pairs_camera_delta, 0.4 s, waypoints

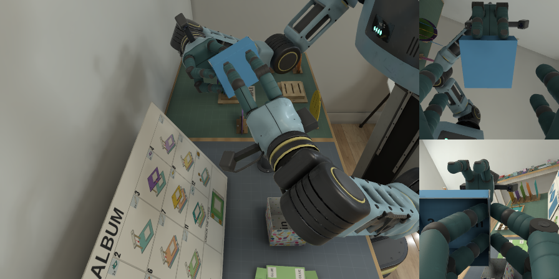R 16 -114 499, 32 62 -71, -85 52 7, 0, tips 19 -6 130, 19 7 131, -19 8 131, -19 -6 130. L 69 -81 442, -23 -68 70, -41 -58 -70, 94, tips 19 55 131, 19 -55 131, -19 -55 131, -19 55 131. Base. Camera 600, -8 -70 -71

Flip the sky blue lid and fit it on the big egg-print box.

R: position x=+0 y=+0 z=+0 thumb thumb_x=+0 thumb_y=+4 thumb_z=-2 index index_x=+0 index_y=-7 index_z=-3 middle middle_x=+0 middle_y=-4 middle_z=-2 ring ring_x=+0 ring_y=+4 ring_z=-2 | L: position x=-15 y=-46 z=+48 rotation rx=-2.0 ry=-2.5 rz=-3.6 grip=-5 thumb thumb_x=+0 thumb_y=-2 thumb_z=+0 index index_x=+0 index_y=+2 index_z=+0 middle middle_x=+0 middle_y=+2 middle_z=+0 ring ring_x=+0 ring_y=-2 ring_z=+0 | base forward=+0 left=+0 turn_left=+0.0
